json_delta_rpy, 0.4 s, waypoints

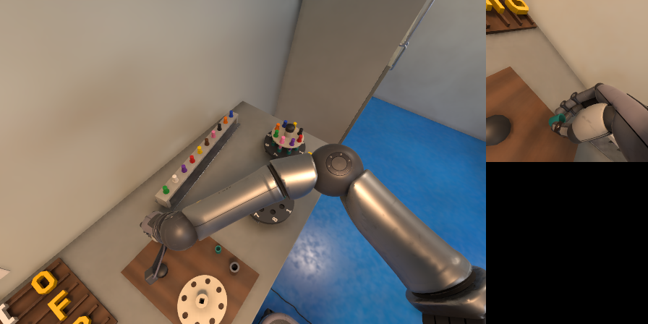R 603 -28 53, 0 0 -100, 100 1 0, 8, tips 13 29 104, 20 49 106, 5 50 105, -8 34 53. Base. Camera 354 31 630, 30 -54 -79, -82 -57 8

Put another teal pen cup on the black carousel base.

{"arm": {"position": {"x": -55.9, "y": -102.2, "z": 22.1}, "rotation": {"roll": 0.1, "pitch": 0.1, "yaw": 0.0}, "grip": 0.00, "thumb": {"thumb_x": 0.9, "thumb_y": 9.0, "thumb_z": -2.6}, "index": {"index_x": -1.1, "index_y": -7.1, "index_z": -1.6}, "middle": {"middle_x": 0.0, "middle_y": -5.0, "middle_z": -2.0}, "ring": {"ring_x": 0.0, "ring_y": 0.0, "ring_z": -2.0}}}
